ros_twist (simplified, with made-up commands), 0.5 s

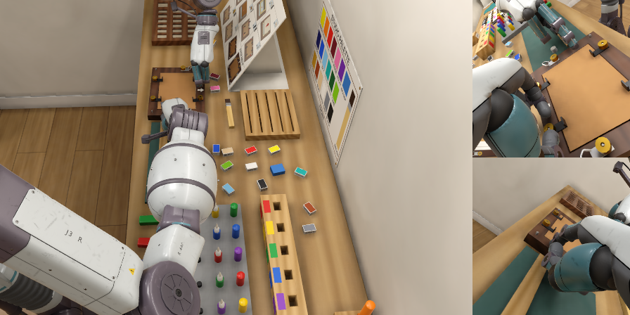R 463 168 12, 2 23 -97, 15 96 23, 0, tips 44 96 117, 40 136 150, 7 50 80. L 596 347 26, 0 -2 -100, 31 95 -2, 9, tips 24 -37 133, 26 -80 136, 9 -54 93. Base. Camera 285 -734 988, 25 60 -76, 94 -34 4

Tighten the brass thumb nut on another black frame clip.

right_twist: {linear: {x: 0.000, y: 0.000, z: 0.000}, angular: {x: 0.00, y: 0.00, z: 0.00}}
right_gripper: {position: 0.000}
right_thumb: {thumb_x: 0.000, thumb_y: 0.000, thumb_z: 0.000}
right_index: {index_x: 0.000, index_y: 0.000, index_z: 0.000}
right_middle: {middle_x: 0.000, middle_y: 0.000, middle_z: 0.000}
left_twist: {linear: {x: 0.017, y: -0.023, z: 0.001}, angular: {x: 0.00, y: 0.00, z: 0.00}}
left_gripper: {position: 0.009}
left_thumb: {thumb_x: 0.000, thumb_y: 0.000, thumb_z: 0.000}
left_index: {index_x: 0.000, index_y: 0.000, index_z: 0.000}
left_middle: {middle_x: 0.000, middle_y: 0.000, middle_z: 0.000}
cmd_vel: {linear: {x: 0.000, y: 0.000}, angular: {z: 0.000}}
